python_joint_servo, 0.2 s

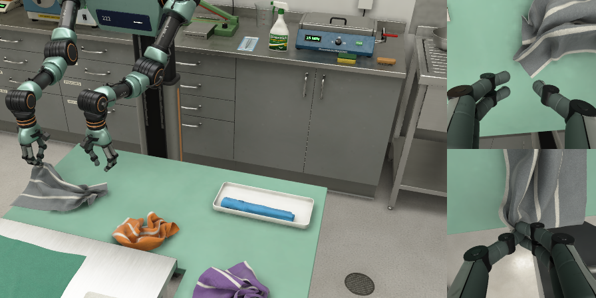R joints 46 -13 42 -7 -89 12, 629 -99 943, 0 3 -100, 100 -4 0, 0, tips 0 -6 145, 12 1 145, -12 3 147. L joints 35 -12 65 -10 -101 88, 593 138 965, 0 0 -100, -13 -99 0, 29, tips 0 24 145, 12 -23 147, -12 -23 147. Torso joints 860. Base. Camera 1698 939 1884, -79 -27 -55, -32 95 1
right.servo_j([0.803, -0.230, 0.739, -0.127, -1.545, 0.213])
right.gripper.move(0.000)
right.move_thumb(0.000, -0.006, 0.145)
right.move_index(0.012, 0.001, 0.145)
right.move_middle(-0.012, 0.003, 0.147)
left.servo_j([0.617, -0.207, 1.137, -0.168, -1.761, 1.534])
left.gripper.move(0.029)
left.move_thumb(0.000, 0.024, 0.145)
left.move_index(0.012, -0.023, 0.147)
left.move_middle(-0.012, -0.023, 0.147)
torso.move(0.860)
base.move(0.000, 0.000, 0.000)

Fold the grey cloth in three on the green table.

right.servo_j([0.802, -0.230, 0.742, -0.127, -1.546, 0.213])
right.move_thumb(0.000, 0.019, 0.129)
right.move_index(0.012, -0.015, 0.136)
right.move_middle(-0.012, -0.018, 0.135)
left.servo_j([0.615, -0.209, 1.128, -0.170, -1.747, 1.449])
left.gripper.move(0.030)
left.move_index(0.012, -0.023, 0.146)
